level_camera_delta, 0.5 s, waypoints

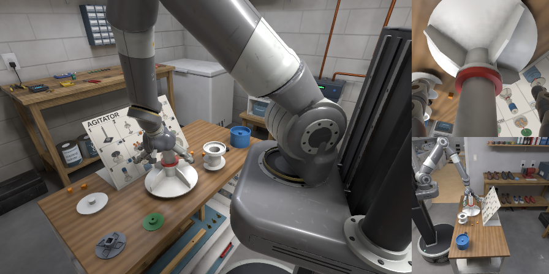R -154 481 686, 9 91 41, -99 2 17, 152, tips 0 -89 177, 30 123 159, 0 90 179, -30 124 157. Base. Camera 605, -1 49 87, 100 1 0

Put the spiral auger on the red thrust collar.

R503449509500500500468t500515499i500502498m500478500r500500500 B500500500
